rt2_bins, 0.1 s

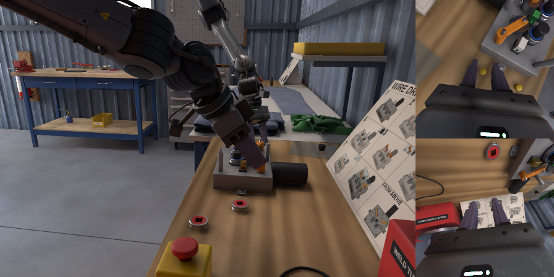R 298 -251 157, 54 29 -79, -29 95 16, 34. L 315 155 48, 21 -59 -78, -94 -34 0, 32. Base. Camera 291 -775 359, -15 94 -31, 99 16 0

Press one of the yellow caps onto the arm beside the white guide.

0 128 128 128 128 128 128 163 128 128 128 128 128 128 167 128 128 128
